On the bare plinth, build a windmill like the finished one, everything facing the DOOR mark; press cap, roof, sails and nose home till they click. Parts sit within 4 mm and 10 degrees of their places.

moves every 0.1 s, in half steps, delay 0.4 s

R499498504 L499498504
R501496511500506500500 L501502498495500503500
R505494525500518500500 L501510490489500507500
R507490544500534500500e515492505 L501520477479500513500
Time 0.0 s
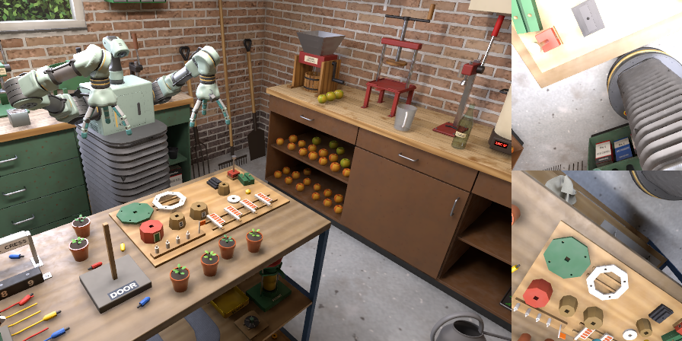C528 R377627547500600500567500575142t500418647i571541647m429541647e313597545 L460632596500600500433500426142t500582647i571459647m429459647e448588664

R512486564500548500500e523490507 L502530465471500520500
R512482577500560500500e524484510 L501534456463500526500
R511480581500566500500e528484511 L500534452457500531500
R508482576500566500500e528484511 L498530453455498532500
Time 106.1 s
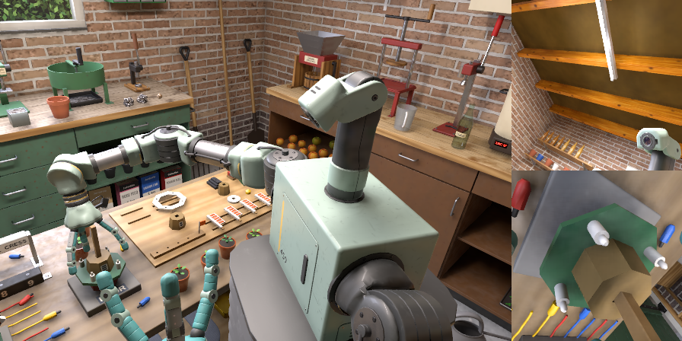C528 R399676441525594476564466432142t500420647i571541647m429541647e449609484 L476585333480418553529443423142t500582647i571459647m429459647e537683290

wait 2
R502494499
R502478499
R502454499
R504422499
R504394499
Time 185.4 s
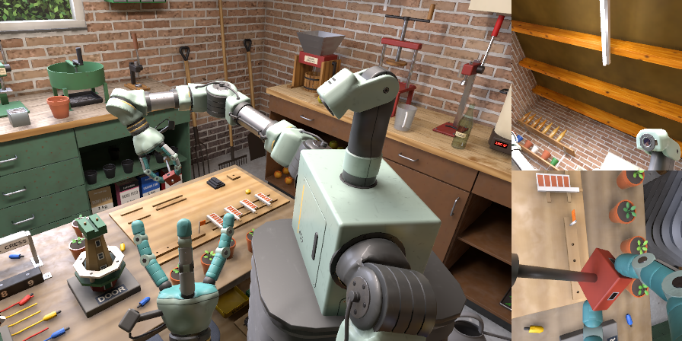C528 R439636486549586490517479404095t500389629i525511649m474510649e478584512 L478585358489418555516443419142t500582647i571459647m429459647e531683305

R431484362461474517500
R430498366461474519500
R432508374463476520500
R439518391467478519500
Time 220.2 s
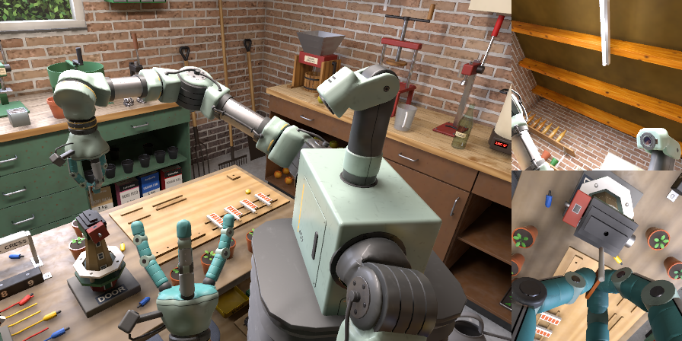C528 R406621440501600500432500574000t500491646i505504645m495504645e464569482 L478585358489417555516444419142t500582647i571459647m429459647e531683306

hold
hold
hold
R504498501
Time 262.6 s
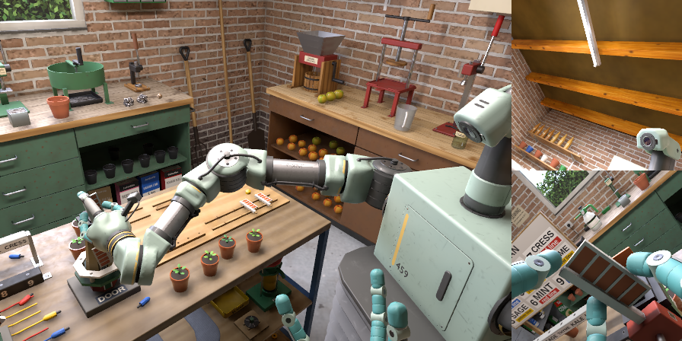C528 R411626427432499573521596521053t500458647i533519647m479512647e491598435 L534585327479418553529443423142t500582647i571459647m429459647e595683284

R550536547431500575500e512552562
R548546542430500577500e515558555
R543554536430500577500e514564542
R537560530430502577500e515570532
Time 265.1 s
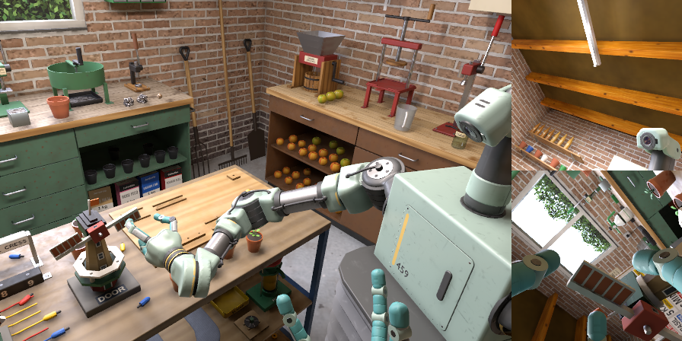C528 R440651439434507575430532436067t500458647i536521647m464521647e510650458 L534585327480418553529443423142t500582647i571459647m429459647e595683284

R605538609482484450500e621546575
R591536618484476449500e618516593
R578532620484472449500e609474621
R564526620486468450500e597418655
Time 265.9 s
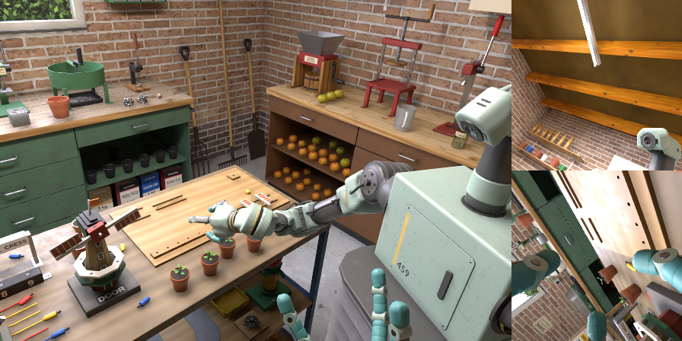C528 R473665470439552560462546420067t500458647i536521647m464521647e547669480 L534585327480418553529443423142t500582647i571459647m429459647e595683284

R525516608488458457500e581460535
R525518616491454455500e565478520
R528522626491452455500e544482513
R530526626491450453500e519476514
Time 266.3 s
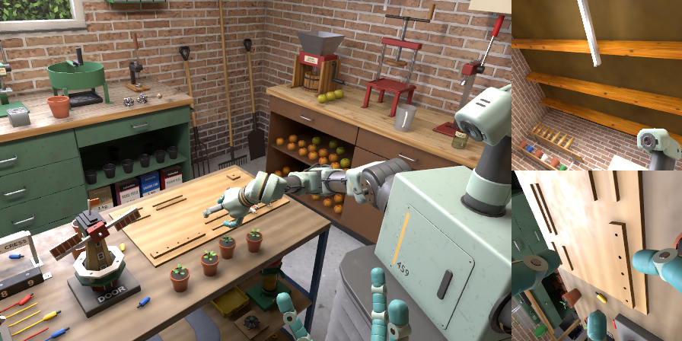C528 R481670491446574540497546411067t500458647i536521647m464521647e567644508 L534585327480418553529443423142t500582647i571459647m429459647e595683284

R534530628489452453500
R537532624489452453500
R541534619489454453500
R543536613491456455500
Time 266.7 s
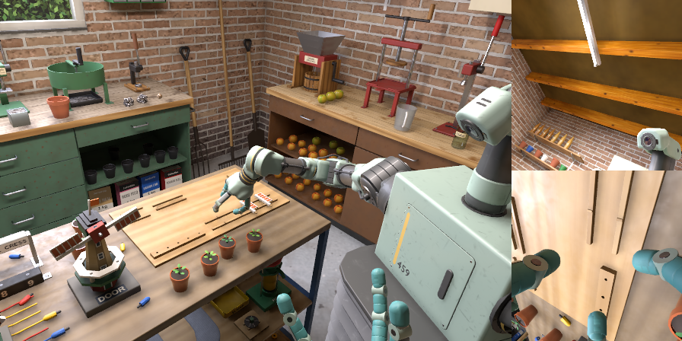C528 R486675511459589521532536412067t500458647i536521647m464521647e577640511 L534585327479418553529443423142t500582647i571459647m429459647e595683284

R543534599491462460500
R541530584493470467500
R534522561495478475500
R527514542497484482500
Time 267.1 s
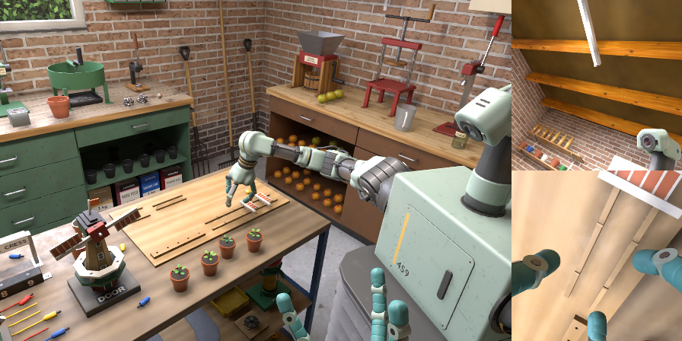C528 R493682531482598506563516424067t500458647i536521647m464521647e572633513 L534585327479418553529443423142t500582647i571459647m429459647e595683284

R516506522
hold
hold
hold
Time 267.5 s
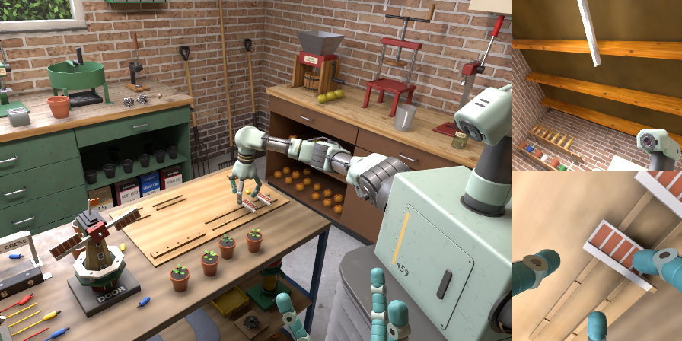C528 R499687543498600500575501434067t500458647i536521647m464521647e565627514 L534585327479418553529443423142t500582647i571459647m429459647e595683284

hold
hold
hold
R503496497
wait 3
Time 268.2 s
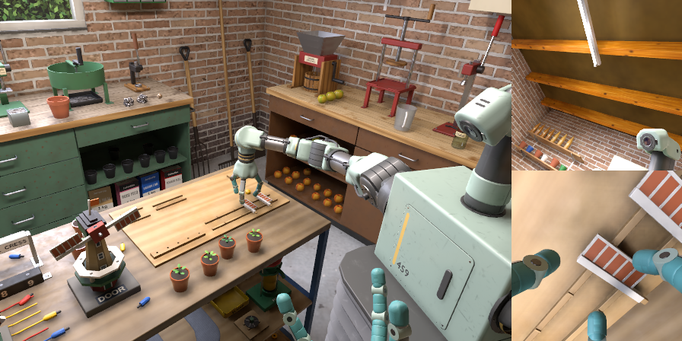C528 R500688544500600500576500435067t500458647i536521647m464521647e564627514 L534585327480418553529443423142t500582647i571459647m429459647e595683284

Rt500510500i502501500m511493500
hold
hold
hold
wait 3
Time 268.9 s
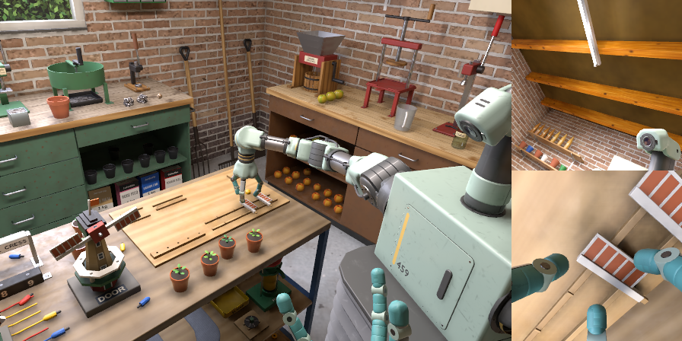C528 R500688544500600500576500435056t500467647i537521646m473516647e564627514 L534585327480418553529443423142t500582647i571459647m429459647e595683284

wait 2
R503508497
R503522497501498498500
R503536497
R503538497
R507532496
R511522493
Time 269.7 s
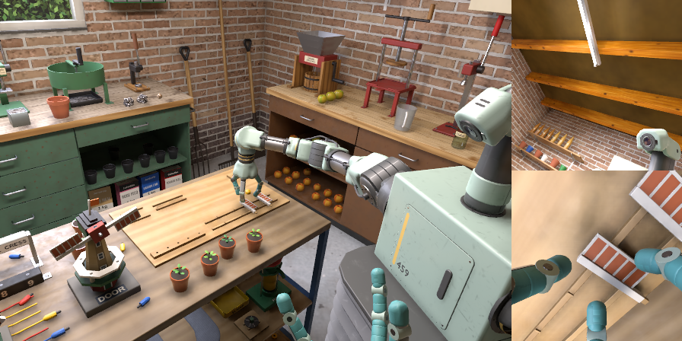C528 R500689544500600500576500436053t500468647i537521646m475514647e564628514 L534585327480418553529443423142t500582647i571459647m429459647e595683284

hold
R506504495
R503498497
hold
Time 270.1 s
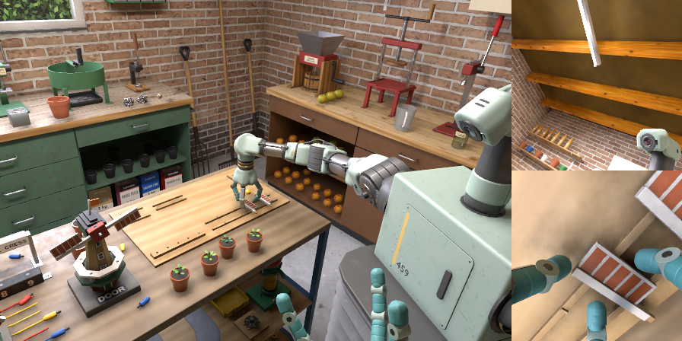C528 R500696544501600500577499436053t500468647i537521646m475514647e563630513 L534585327479418553529443423142t500582647i571459647m429459647e595683284

hold
hold
Ri495497500m503498501
hold
Ri495497500m503498501
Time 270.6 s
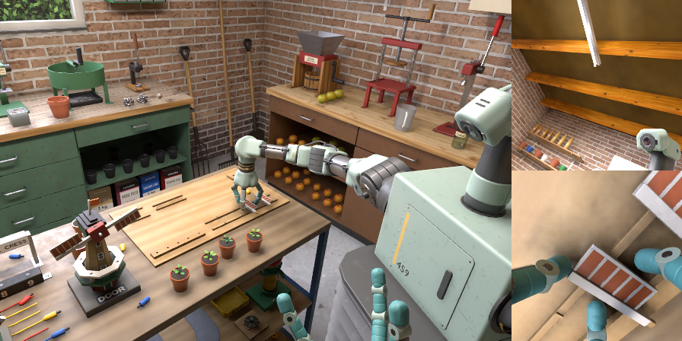C528 R501697543501600500577499436053t500468647i537521646m475514647e564631513 L534585327479418553529443423142t500582647i571459647m429459647e595683284

Ri495497500m504498500
Ri495497500m505497499
Rm505497499
Ri497499500m505497499
Ri496498500m506498499
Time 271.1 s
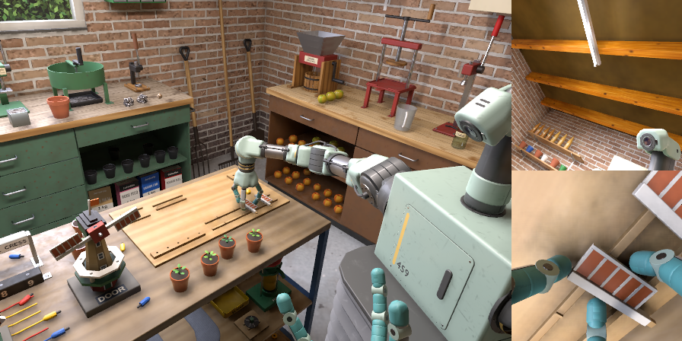C528 R501697543501600500577499436047t500468647i533519647m478512648e564631513 L534585327480418553529443423142t500582647i571459647m429459647e595683284

Ri494498500
Ri493498499m508498497
Ri492498498
Rt500501499i493499498m508499497
Ri493500498m509499497
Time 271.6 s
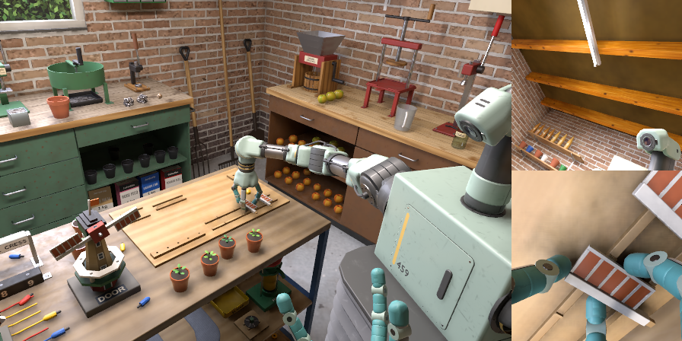C528 R501696543501600500577499436041t500468647i529516647m482510648e564631513 L534585327480418553529443423142t500582647i571459647m429459647e595683284

R502494499
R497478497
R485462493502500501500
R453450483505498504500
R423446470511494505500
R403438454515492507500
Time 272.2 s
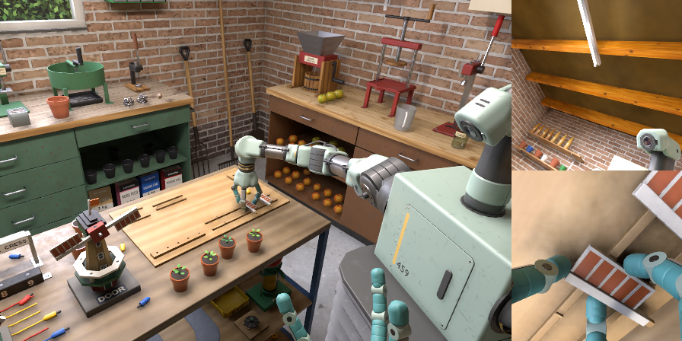C528 R501696543501600500577499436041t500468646i529517647m482510648e564630513 L534585327480418553529443423142t500582647i571459647m429459647e595683284

R400430438516492509500e440448492
R408420424517492512500
R420414413519492514500
R432408402521492515500
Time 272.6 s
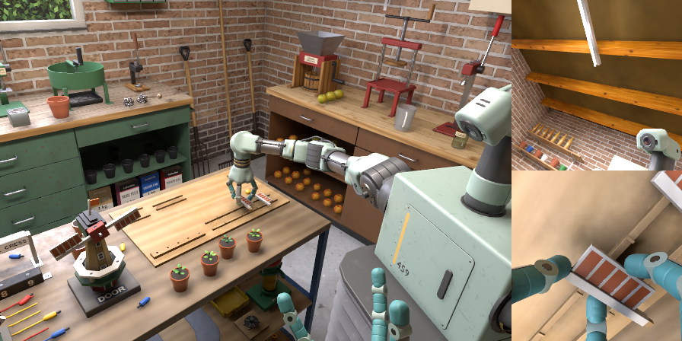C528 R492689540499600504578503438041t500468646i529517647m483510648e557624513 L534585327480418553530443423142t500582647i571459647m429459647e595683284

R441406392521492515500
R449404386522492517500
R455404382523492520500
R460406377523492520500
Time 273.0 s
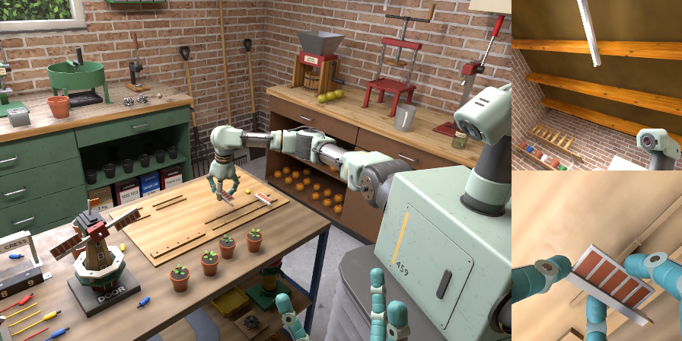C528 R475676528493599515580514442041t500468646i529517647m483510648e549615512 L534585327479418553529443423142t500582647i571459647m429459647e595683284

R465406374523494520500
R468406373525494520500
R468406371526494523500
R469408369528494525500
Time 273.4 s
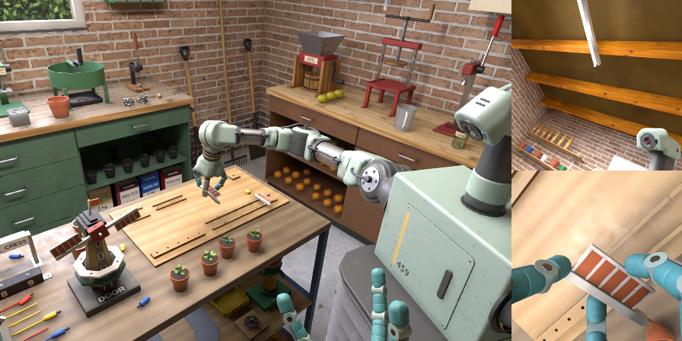C528 R466661509483595527581529449041t500468646i529517647m483510648e542617509 L534585327480418553529443423142t500582647i571459647m429459647e595683284

R470412367528494525500
R472420374528494525500
R473428385526496525500
R474436394526496525500
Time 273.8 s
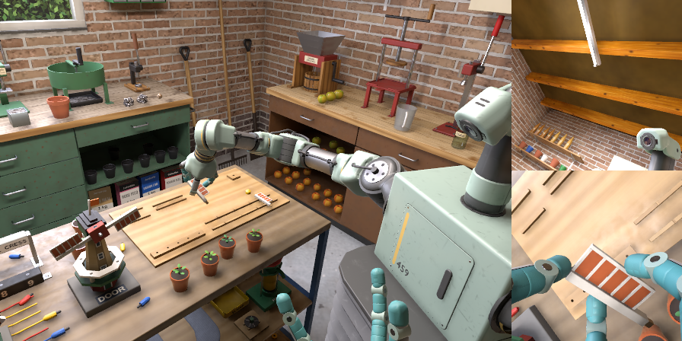C528 R459645488471587540578546458041t500468646i529518647m483510648e529618500 L534585327480418553529443423142t500582647i571459647m429459647e595683284

R471440391527496527500
R464442384531496528500
R454444377534496533500e428394382
R446450377537498536500e431396362
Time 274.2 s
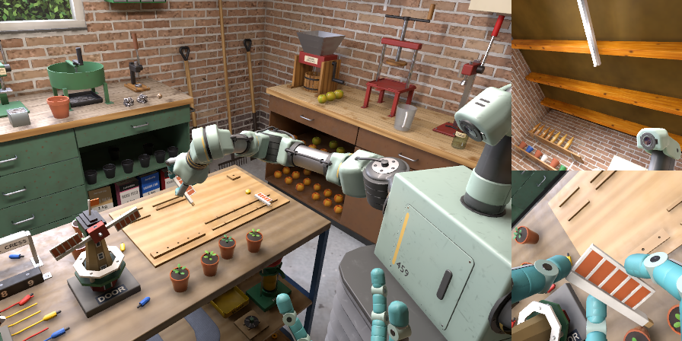C528 R453632467458574552572563469041t500468646i529518647m483510648e515607490 L534585327480417553529443423142t500582647i571459647m429459647e595683284

R438460383540498540500e439414350
R430472393540498540500e447442344
R424486408540498540500e456474349
R418496420538498539500e463516363
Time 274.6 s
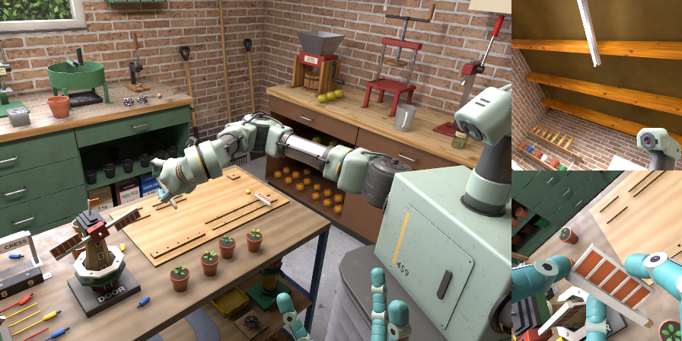C528 R445623448445555563560578484041t500468646i529518647m483510648e503589472 L534585327480418553530443423142t500582647i571459647m429459647e595683284

R423506439534498533500e468552388
R430514456529498528500e476568415
R446514479519498519500e484562449
R460510502511498512500e491550481
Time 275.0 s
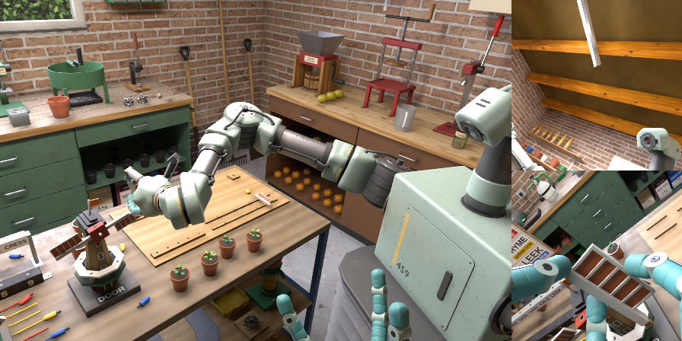C528 R432617431436524573540591505041t500468646i529518647m483510648e495582447 L534585327480417553529444423142t500582647i571459647m429459647e595683284

R478504512505498506500e496536501
R492502512e498518501
Re499510502
hold
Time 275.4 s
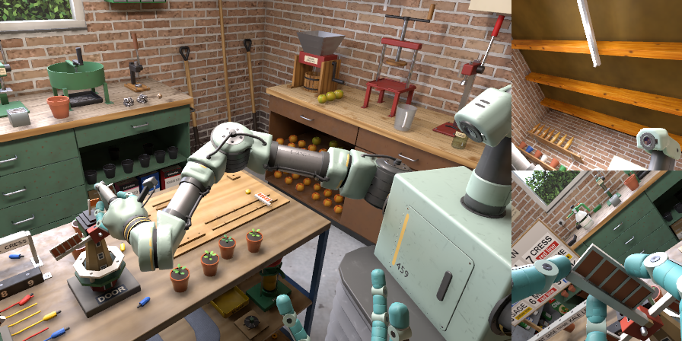C528 R419618423433502575526595520041t500468646i529518647m483510648e492591436 L534585326479417553529444423142t500582647i571459647m429459647e595683284

hold
R491504495503500497500
R480510492504502493500
R466514489507502492500
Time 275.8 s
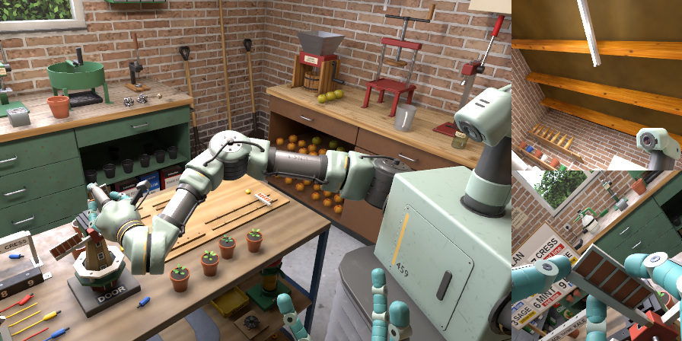C528 R417619425433500574524595522041t500468646i529518647m483510648e492593437 L534585327480418553529443423142t500582647i571459647m429459647e595683284

R462516493507502492500
R468514501504502493500
R479508508
R490502512
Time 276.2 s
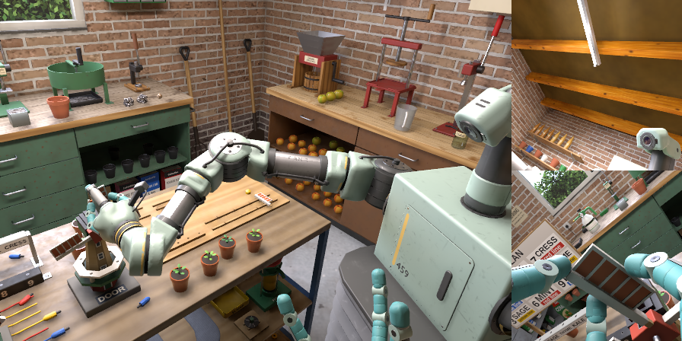C528 R415620424433500574525594523041t500468646i529518647m483510648e491594435 L534585327480418553529443423142t500582647i571459647m429459647e595683284

hold
hold
hold
hold
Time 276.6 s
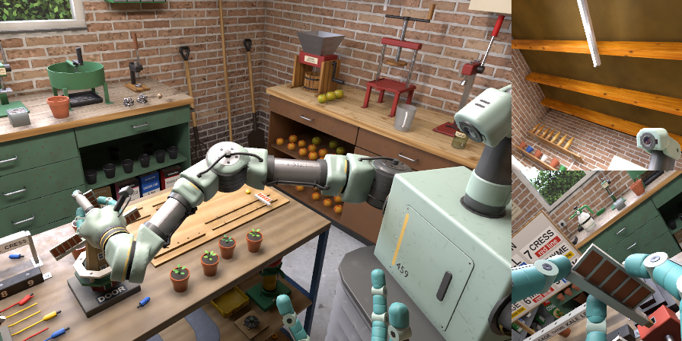C528 R409623424435501576530592525041t500468646i529518647m483510648e491597430 L534585326479417553529444423142t500582647i571459647m429459647e595683284

hold
R504496501
R505496504
hold
hold
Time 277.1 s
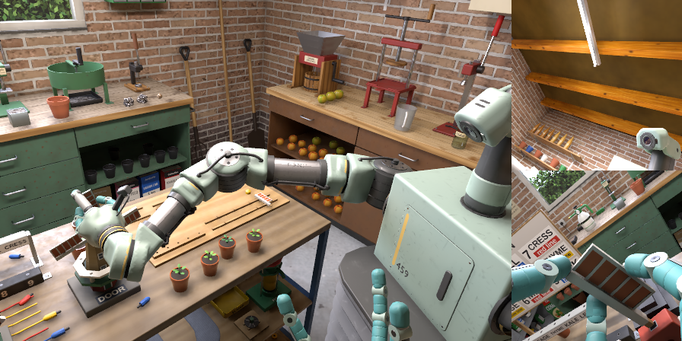C528 R408623425434501575530592525041t500468646i529518647m483510648e491597430 L534585327480418553529443423142t500582647i571459647m429459647e595683284

hold
R504498501
R504502501
R506504502
R506508502
R505508504
R505508504
